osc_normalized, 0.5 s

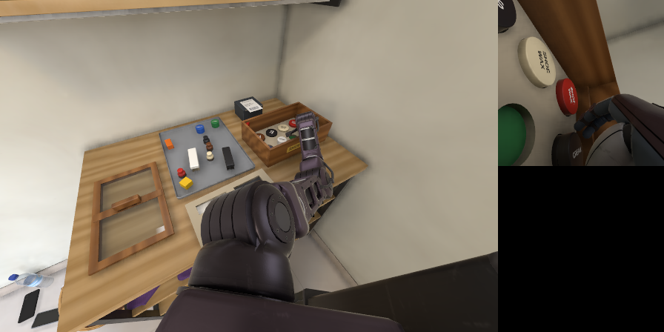R -129 -772 38, -43 -30 -85, 22 -95 22, 48, tips 12 9 105, 20 69 106, 5 69 106, -8 35 53, -18 34 48. Base. Head -83 49. Camera 58 -81 525, 8 -65 -75, -99 -12 0

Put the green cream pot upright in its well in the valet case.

[0.012, -0.005, 0.000, 0.000, 0.000, 0.000, -0.18, 0.000, 0.000, 0.000, 0.000, 0.000, 0.000, 0.000, 0.000, 0.000, 0.001, 0.000, 0.014, 0.003, -0.006, 0.012, 0.000, 0.000, 0.000, 0.000, 0.000]
